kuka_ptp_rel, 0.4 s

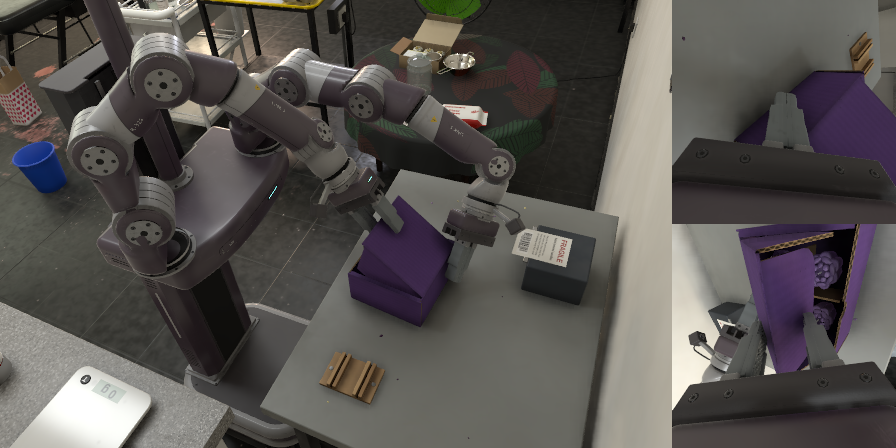R joints -39 -4 45 99 -67 24 8, 446 17 144, 60 2 -80, -80 0 -60, 43. L joints -2 58 22 40 -137 -73 -57, 583 24 51, -12 -65 -75, -61 -55 57, 0. Torso joints 675. Base. Camera 726 -637 868, -36 61 -70, 90 42 -10

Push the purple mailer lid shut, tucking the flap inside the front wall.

R: PTP_REL {A1 -4.12, A2 -3.19, A3 9.89, A4 -3.26, A5 -15.75, A6 6.40, A7 21.74}
R: GRIP(43.2)
L: PTP_REL {A1 0.00, A2 0.03, A3 -0.06, A4 -0.04, A5 -0.02, A6 -0.06, A7 0.06}
L: GRIP(4.5)
